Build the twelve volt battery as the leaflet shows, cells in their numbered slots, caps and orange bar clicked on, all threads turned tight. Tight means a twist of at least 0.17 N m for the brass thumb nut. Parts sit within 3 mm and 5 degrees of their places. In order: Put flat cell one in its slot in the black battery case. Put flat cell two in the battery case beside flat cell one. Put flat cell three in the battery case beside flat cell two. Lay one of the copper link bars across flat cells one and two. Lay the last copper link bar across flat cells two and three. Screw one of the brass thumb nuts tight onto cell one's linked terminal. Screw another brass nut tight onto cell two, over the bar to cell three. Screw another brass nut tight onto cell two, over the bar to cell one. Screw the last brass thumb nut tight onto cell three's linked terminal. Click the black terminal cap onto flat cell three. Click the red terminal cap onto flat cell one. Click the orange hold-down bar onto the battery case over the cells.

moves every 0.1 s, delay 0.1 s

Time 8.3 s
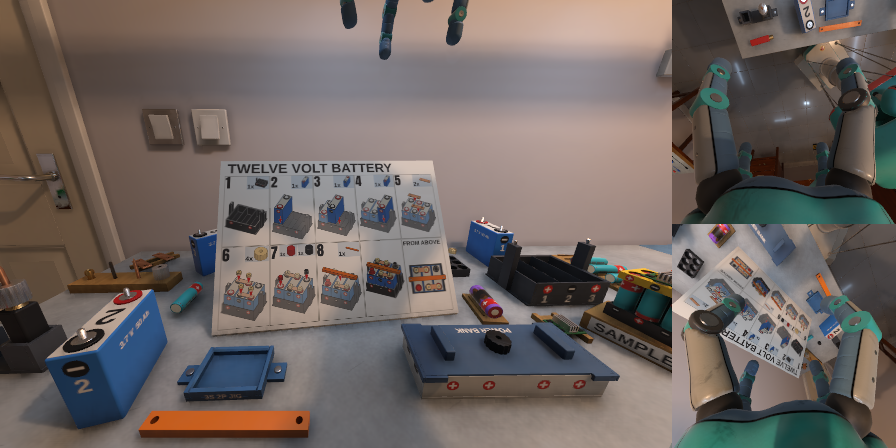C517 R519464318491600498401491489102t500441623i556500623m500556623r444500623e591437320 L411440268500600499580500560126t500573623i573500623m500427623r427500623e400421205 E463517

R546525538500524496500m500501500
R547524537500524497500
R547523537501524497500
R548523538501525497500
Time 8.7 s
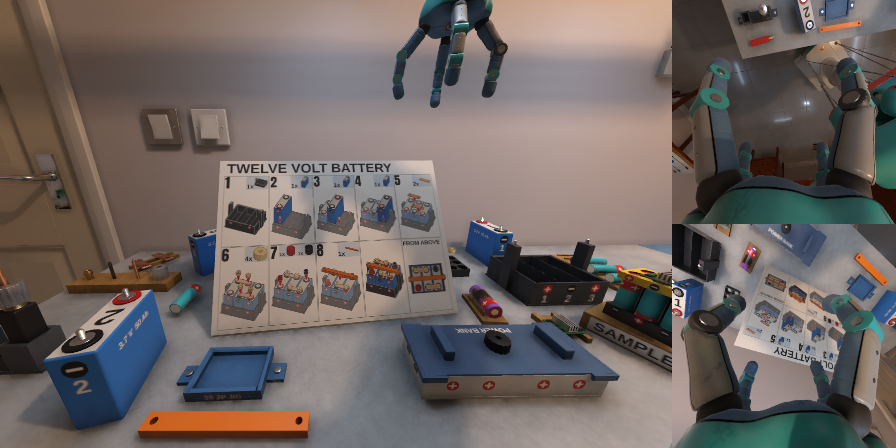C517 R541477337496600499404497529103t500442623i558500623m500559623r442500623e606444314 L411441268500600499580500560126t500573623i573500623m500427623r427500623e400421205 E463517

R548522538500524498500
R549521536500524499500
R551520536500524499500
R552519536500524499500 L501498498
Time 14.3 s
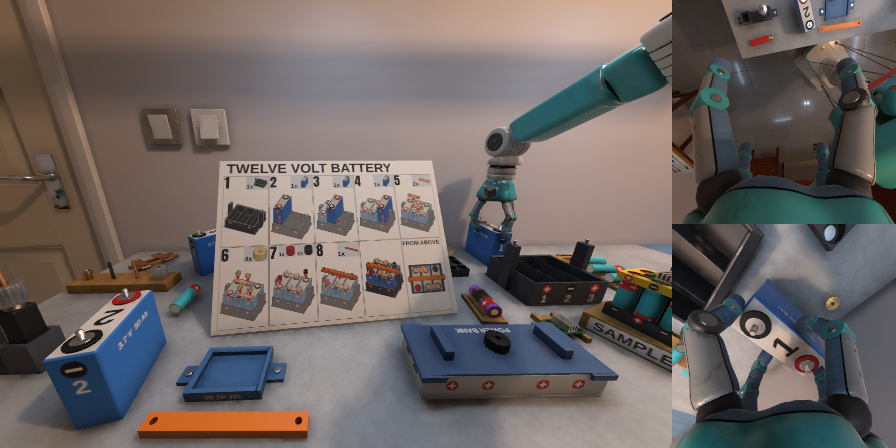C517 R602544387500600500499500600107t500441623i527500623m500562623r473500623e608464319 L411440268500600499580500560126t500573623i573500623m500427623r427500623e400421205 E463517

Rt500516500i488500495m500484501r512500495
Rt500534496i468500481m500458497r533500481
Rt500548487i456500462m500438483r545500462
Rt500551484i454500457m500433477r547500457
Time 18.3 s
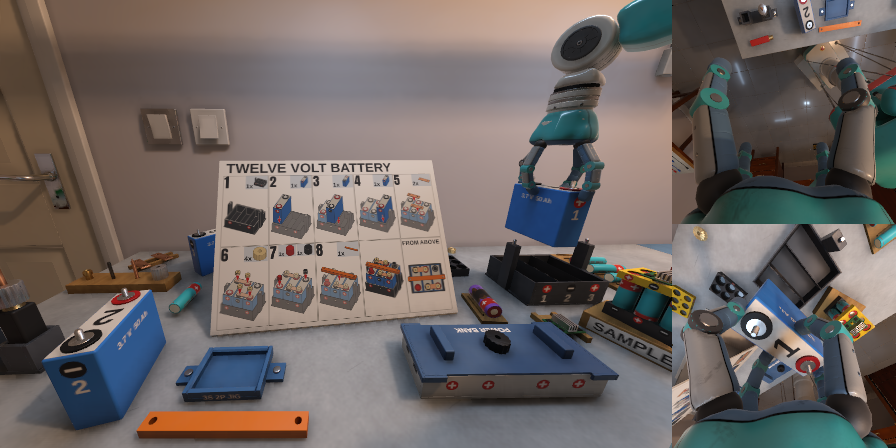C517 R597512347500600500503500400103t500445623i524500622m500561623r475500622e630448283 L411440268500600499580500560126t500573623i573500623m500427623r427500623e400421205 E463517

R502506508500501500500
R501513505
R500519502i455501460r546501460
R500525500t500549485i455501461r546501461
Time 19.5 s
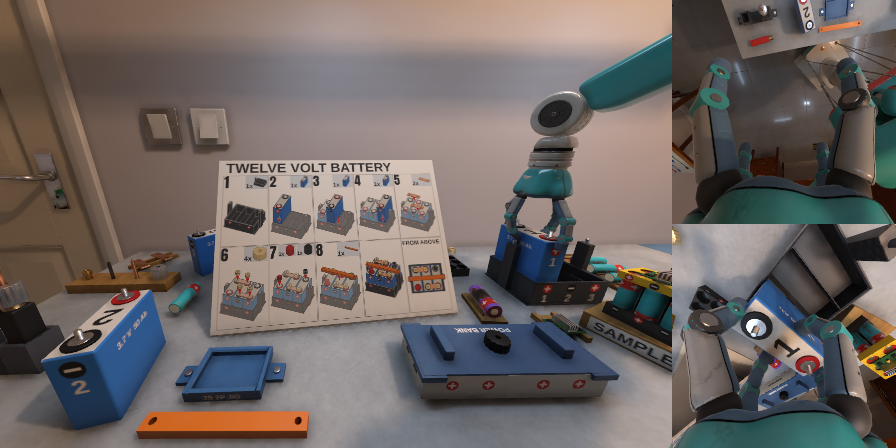C517 R598535351500600500502500400103t500445623i524500622m500561623r475500622e626449292 L411440268500600499580500560126t500573623i573500623m500427623r427500623e400421205 E463517

Ri455501460r546501461
Ri455501460r546501461
Ri455501461r546501462
Ri480501489r521501489
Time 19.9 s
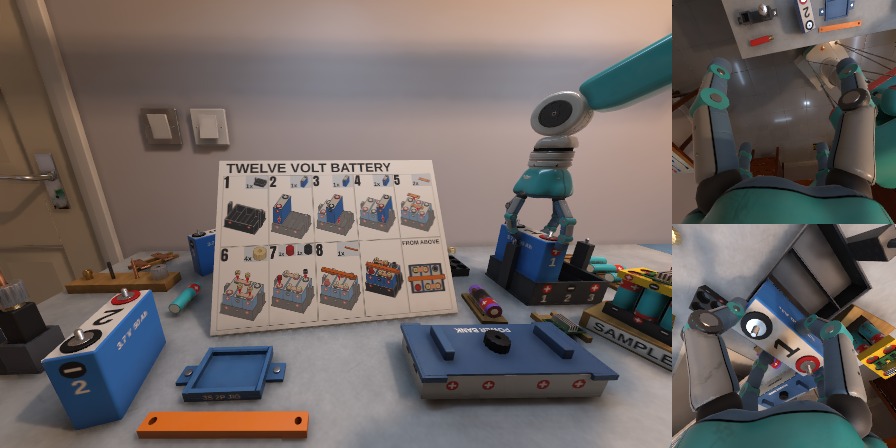C517 R598535351500600500502500400103t500445623i524500622m500561623r475500622e626449292 L411440268500600499580500560126t500573623i573500623m500427623r427500623e400421205 E463517

Ri523500503r477500503
hold
R500496499i523500502r477500502
Ri524500499r476500500
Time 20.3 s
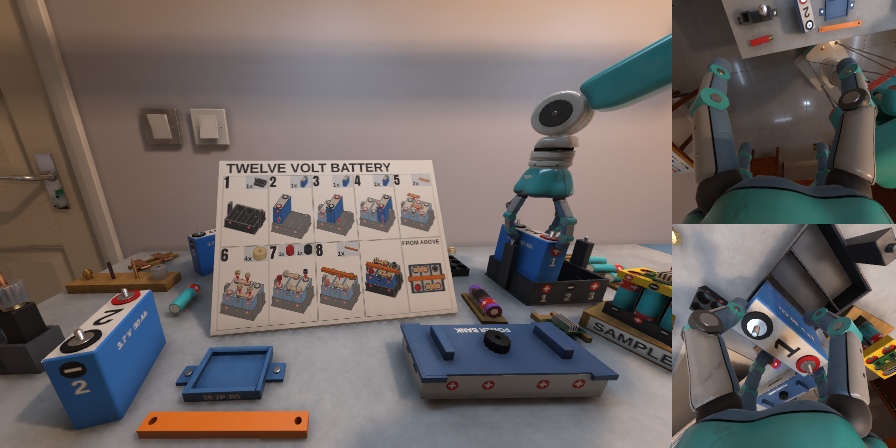C517 R598535351500600500502500400102t500445623i540500625m500561623r464500625e626449292 L411440268500600499580500560126t500573623i573500623m500427623r427500623e400421205 E463517

Ri524500497r476500498
Ri524500495r476500495
Ri523500492r477500493
Ri523500490r477500491
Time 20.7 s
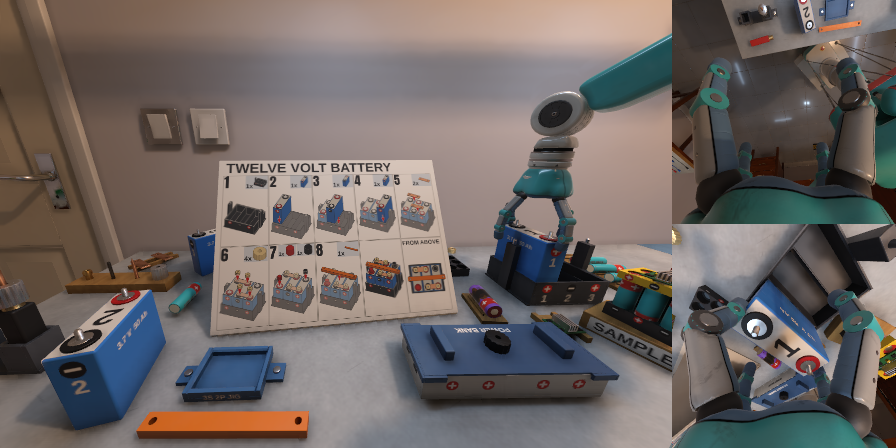C517 R598535351500600500502500400102t500445623i568500622m500561623r434500623e626449292 L411440268500600499580500560126t500573623i573500623m500427623r427500623e400421205 E463517

Ri518500491r481500491
Ri513500493r485500493
hold
hold
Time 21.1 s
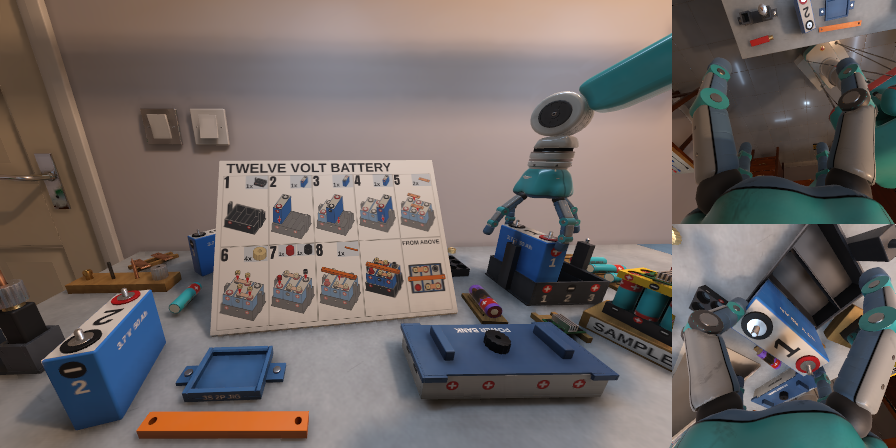C517 R598535351500600500503500400102t500445623i587500613m500561623r413500614e626449292 L411440268500600499580500560126t500573623i573500623m500427623r427500623e400421205 E463517

R500501499
R500508499
R500513499
R500514499
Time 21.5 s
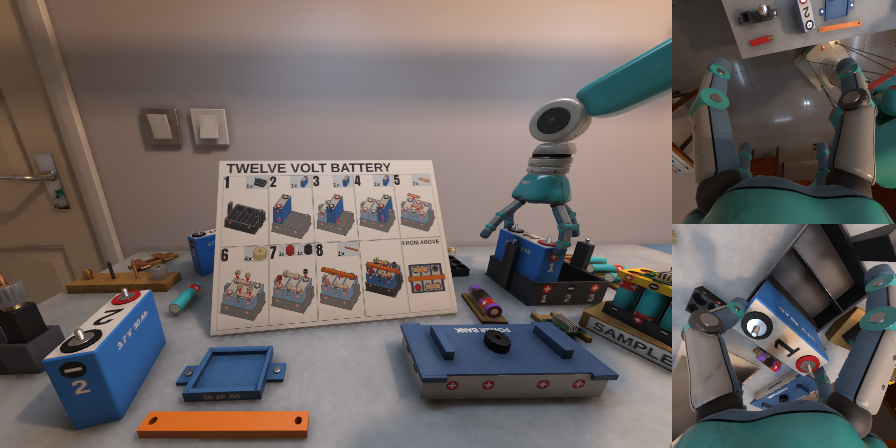C517 R598539351500600500503500400103t500445623i590500612m500561623r409500612e626450293 L411440268500600499580500560126t500573623i573500623m500427623r427500623e400421205 E463517

R500511498
R500506498
R500505498
hold
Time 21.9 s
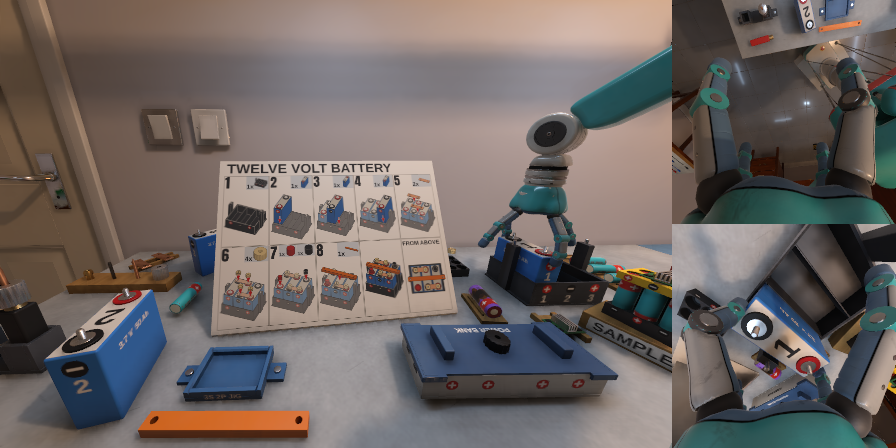C517 R598543351500600501502501400103t500445623i590500612m500561623r409500612e625451296 L411440268500600500580500560126t500573623i573500623m500427623r427500623e400421205 E463517

hold
hold
Rt500530496i506500496m500453495r493500495
Rt500500502m500502502
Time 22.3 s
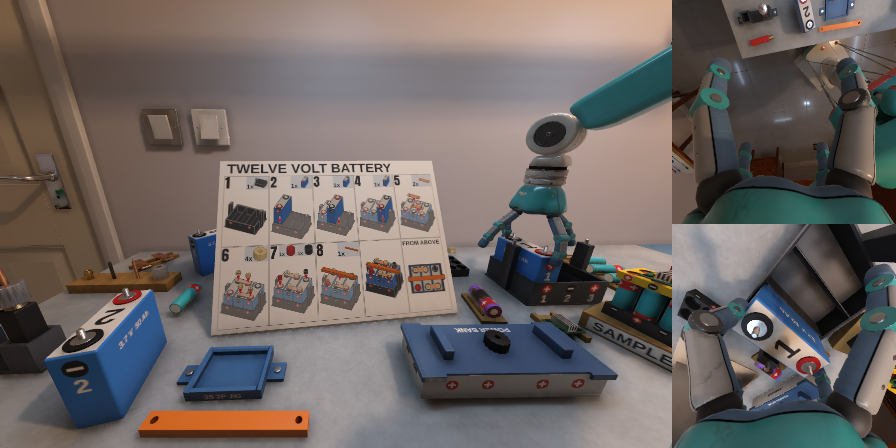C517 R598543351500600500502500400103t500445622i591500611m500561622r409500612e625451296 L411440268500600500580500560126t500573623i573500623m500427623r427500623e400421205 E463517

R500504498t500494502i506500496m500499503
Rt500495502i503500498m500497504r499500499
Rt500493501m500498503
R501501499t500489498m500503501
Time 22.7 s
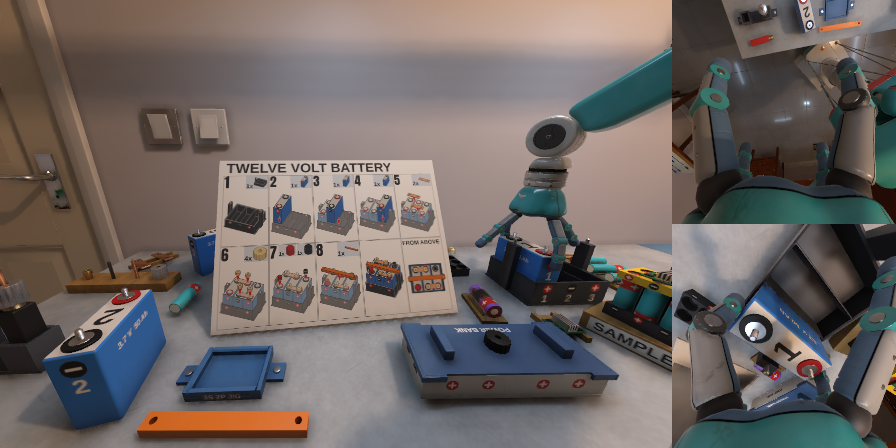C517 R598544351500600500503500400110t500440625i597500607m500563625r402500607e625451296 L411440268500600499580500560126t500573623i573500623m500427623r427500623e400421205 E463517

R501501499t500486497m500510498
Rt500485496m500518493
Rt500492497m500510495
Rt500499499i501500499m500503498r500500499
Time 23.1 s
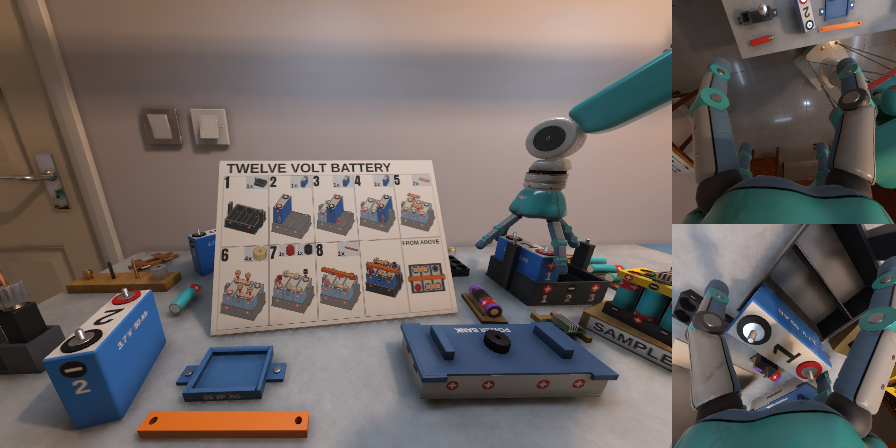C517 R598545351500600500503500400126t500425622i597500607m500573624r403500607e624451296 L411440268500600499580500560126t500573623i573500623m500427623r427500623e400421205 E463517

Rt500502501m500498501r499500499
Rt500502501m500498501r499500499
R500498500t500507502i475500515m500493502r524500515 L500500499
R500491500t500509504i469500519m500490504r531500519 L498503495e497498492
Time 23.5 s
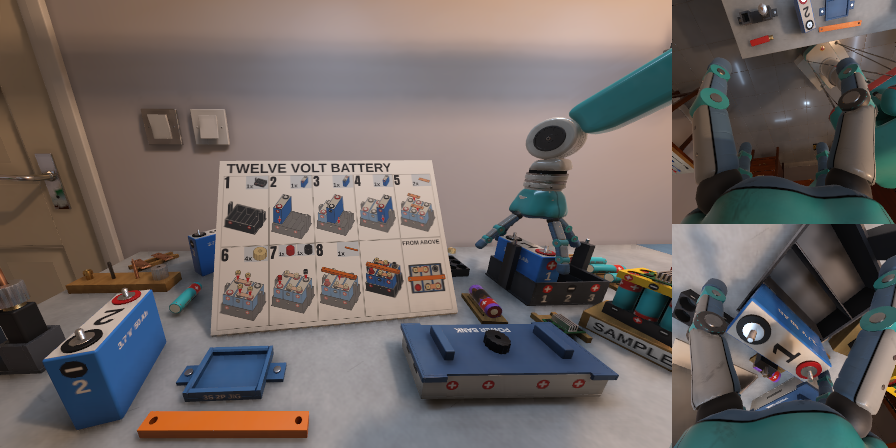C517 R598545351500600500502500400126t500424622i597500607m500575622r403500607e625451296 L411440268500600499580500560126t500573623i573500623m500427623r427500623e400421205 E463517

R500482500t500518505i460500518m500476506r541500518 L495509490e494496483
R500467499500499500500t500504502i484500507m500495502r515500507e508497485 L491518481503500499500e485498467
R500453499500498500500t500511502i478500505m500483503r521500505 L487527472506500498500e476506455
R499442499500498500500t500514501i475500502m500477501r524500502 L483535465e474514453
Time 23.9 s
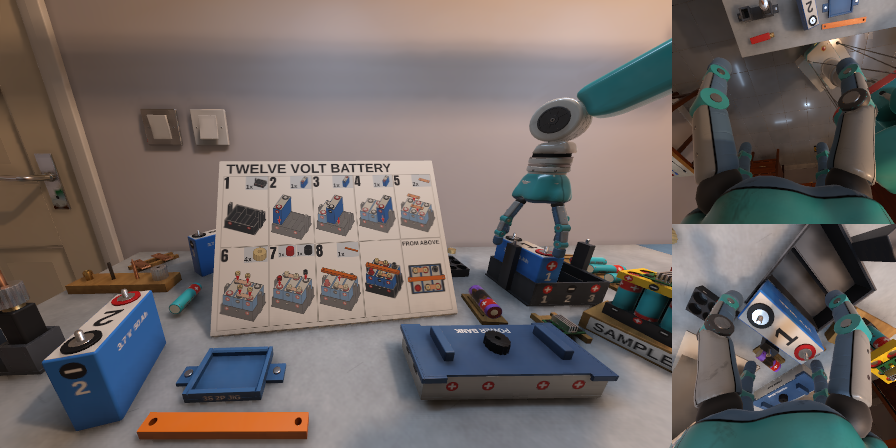C517 R598538351500600500503500400109t500438626i563500626m500561627r437500626e626450293 L409445264500600501580499560126t500573623i573500623m500427623r427500623e397420197 E463517

R497437498500498500500t500515501i476500501m500477501r524500502 L481540462
R491437499500498500500t500486496i518500495m500519495r482500495 L481541463498500501500
R484439498i527500495 L481541462497500501500
R472444495500498500500 L480541462497500501500
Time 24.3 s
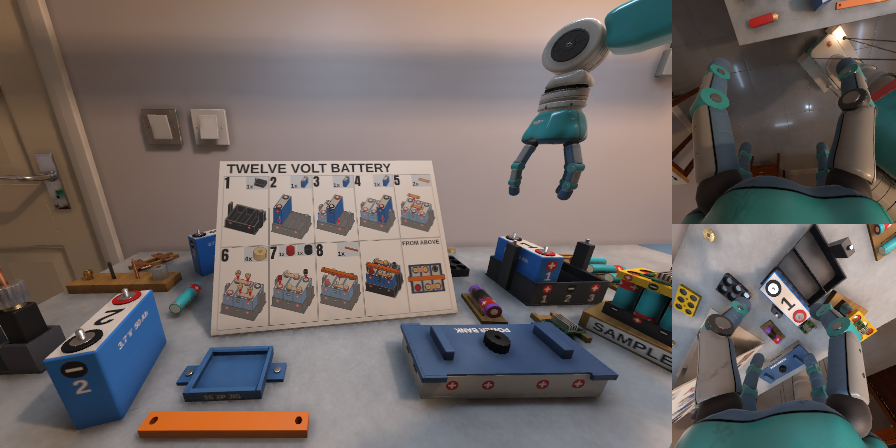C517 R595508350500600501506501400099t500440626i553500627m500553628r447500628e629449286 L400464247501600503580497560126t500573623i573500623m500427623r427500623e386427178 E463517

R460452493 L480541461
R449465492499498500500 L480541462498500500500
R444478490499498500500r499500499 L481540463
R448489491 L483537466
